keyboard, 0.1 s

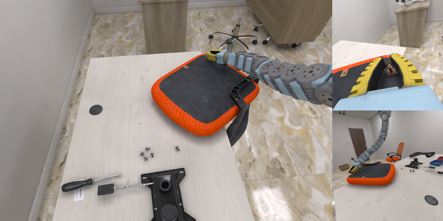R 246 744 1027, -57 34 75, 80 0 61, 16. Base. Camera 854, -1 78 63, 100 2 0

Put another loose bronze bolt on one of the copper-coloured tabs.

> s1 x3
